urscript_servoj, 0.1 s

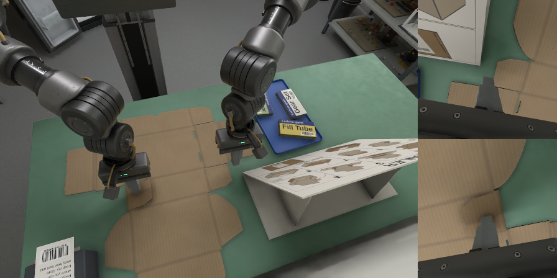R joints 89 -2 -110 57 -67 -1 -28, 649 -47 21, 21 0 -98, -1 -100 0, 0. L joints 96 25 -115 79 -62 -1 -35, 644 241 49, 21 0 -98, -1 -100 0, 0. Torso joints 746. Base. Camera 872 77 629, -47 16 -87, 25 97 4
servoj([1.5516, -0.0319, -1.9200, 0.9994, -1.1635, -0.0163, -0.4926]) # right
rq_move(255) # right
servoj([1.6712, 0.4336, -2.0022, 1.3793, -1.0805, -0.0123, -0.6135]) # left
rq_move(255) # left
set_torso([0.746])
set_base([0.000, 0.000, 0.0000])

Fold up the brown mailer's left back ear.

servoj([1.5380, -0.0407, -1.9304, 0.9742, -1.1505, -0.0135, -0.5059]) # right
servoj([1.6673, 0.4256, -2.0048, 1.3573, -1.0780, -0.0036, -0.6244]) # left
set_base([0.000, 0.000, -0.0003])
